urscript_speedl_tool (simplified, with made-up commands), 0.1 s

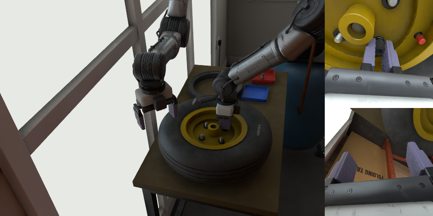R -71 572 741, 0 100 0, 90 0 43, 94. L 156 726 874, 0 100 0, 30 0 95, 16. Camera 837, -6 59 81, 100 10 0

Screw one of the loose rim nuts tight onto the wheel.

right: speedl(in_tool([0.000, 0.000, 0.000, 0.00, 0.00, 0.00]), a=5)
right: rq_move(1)
left: speedl(in_tool([0.000, 0.000, 0.000, 0.00, 0.00, 0.00]), a=5)
left: rq_move(255)
